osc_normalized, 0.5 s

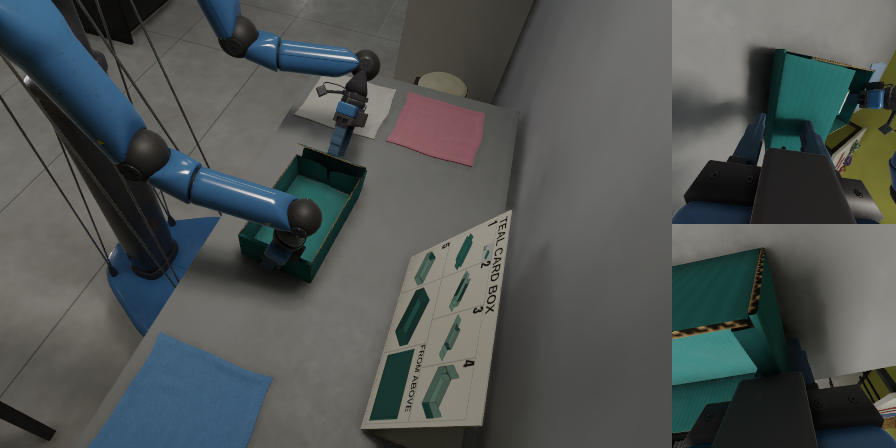R 443 -156 23, -37 1 -93, -7 -100 2, 20. L 489 175 98, -6 -64 -77, -7 -76 64, 50. Base. Camera 721 -658 934, -15 58 -80, 94 33 6

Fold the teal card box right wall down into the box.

[0.000, 0.000, 0.000, 0.000, 0.000, 0.000, 0.57, -0.021, -0.202, -0.030, 0.090, -0.003, 0.004, -0.06, 0.000, 0.000, 0.000]
